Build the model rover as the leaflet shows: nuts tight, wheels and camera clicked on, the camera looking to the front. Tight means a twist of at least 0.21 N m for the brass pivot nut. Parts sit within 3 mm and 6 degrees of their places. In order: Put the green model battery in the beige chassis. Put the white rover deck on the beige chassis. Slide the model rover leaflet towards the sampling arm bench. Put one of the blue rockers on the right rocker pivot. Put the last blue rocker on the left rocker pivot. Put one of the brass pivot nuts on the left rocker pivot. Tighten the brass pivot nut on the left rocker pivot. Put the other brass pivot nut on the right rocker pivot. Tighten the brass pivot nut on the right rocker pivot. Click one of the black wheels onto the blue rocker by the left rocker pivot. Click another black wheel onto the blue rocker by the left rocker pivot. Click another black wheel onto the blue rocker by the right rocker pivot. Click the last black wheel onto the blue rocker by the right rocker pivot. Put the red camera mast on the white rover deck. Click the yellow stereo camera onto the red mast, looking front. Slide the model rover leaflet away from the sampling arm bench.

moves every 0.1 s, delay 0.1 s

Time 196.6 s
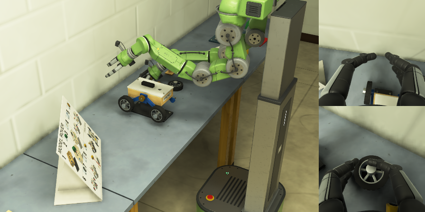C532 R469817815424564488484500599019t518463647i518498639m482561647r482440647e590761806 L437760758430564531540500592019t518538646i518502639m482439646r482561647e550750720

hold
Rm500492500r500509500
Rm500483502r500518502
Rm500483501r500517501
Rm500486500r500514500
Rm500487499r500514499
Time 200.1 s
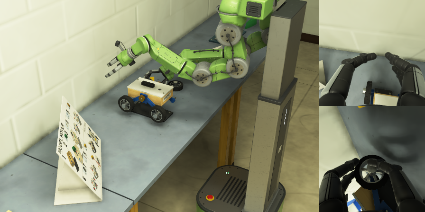C532 R485808798421555473561571464019t518463647i518498639m482549648r482453648e608754801 L437760758430564531540500592019t518538646i518502639m482439646r482561647e550750720

R498499495500499501500
R498499495
R498498495e495496500 Le499501500
R498498495e495495500
R498499494e495495500 Le499501500
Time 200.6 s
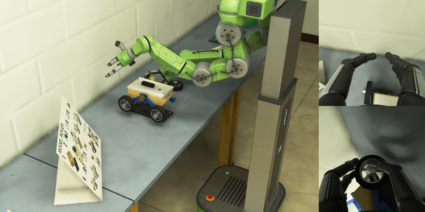C532 R483808795420554473561571464019t518463647i518498639m482549648r482453648e607754800 L437760758430564531540500592019t518538646i518502639m482439646r482561647e550750720

R499500494
R498499495
R498499495
R498499495
R498499495
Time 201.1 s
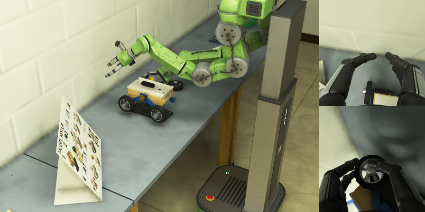C532 R482808793420554473561571464019t518463647i518498639m482549648r482453648e605752800 L437760758430564531540500592019t518538646i518502639m482439646r482561647e549751720

R498499495
R498499495
R499499495
R499499495
R498499495
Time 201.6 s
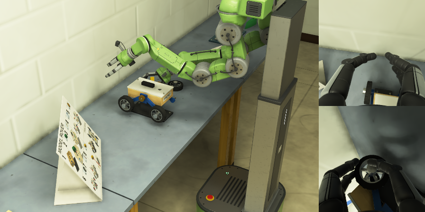C532 R480808790420554473560571464019t518463647i518498639m482549648r482453648e604752800 L437760758430564531540500592019t518538646i518502639m482439646r482561647e549751720

R498499495
R498499495
R499499496
hold
hold
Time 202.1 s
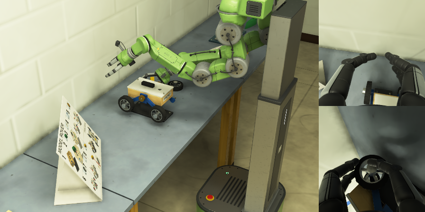C532 R479808788420554473560571464019t518463647i518497639m482549648r482453648e603752799 L437760759430564531540500592019t518538646i518502639m482439646r482561647e549751720

hold
R498499494
R496499491
R494498489
R493498487i500502501e491494498
R493498487
